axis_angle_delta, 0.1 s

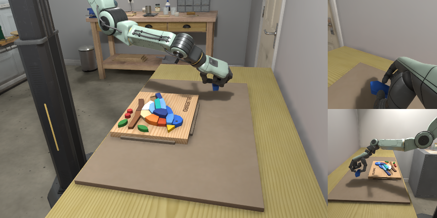R 671 -269 85, 14 43 -89, 97 -24 4, 12, tips 23 33 129, 23 76 131, 8 54 76, -13 51 68. Base. Camera 390 -1269 509, 5 88 -47, 100 -7 -4

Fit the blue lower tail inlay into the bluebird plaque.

position: 0.0 0.0 1.2; rotation: 0.83 0.34 0.44 0.4; gripper: 0.0; thumb: 0.0 0.5 -0.3; index: 0.1 -0.8 -0.3; middle: 0.0 0.0 0.0; ring: 0.0 0.1 -0.1
base: 0.0 0.0 0.0
